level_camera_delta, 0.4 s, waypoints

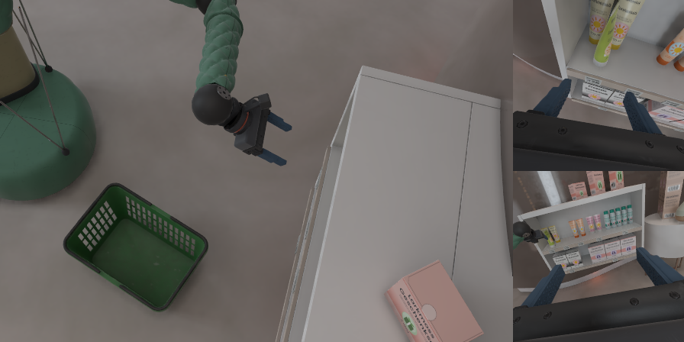R -607 1095 413, 93 11 -36, -36 -2 -93, 110. L 139 1221 622, 79 60 -12, -16 0 -99, 81. Camera 2193, 6 91 41, 100 -6 0

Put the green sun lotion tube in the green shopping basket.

R500500500500500500500 L638541475500501501500
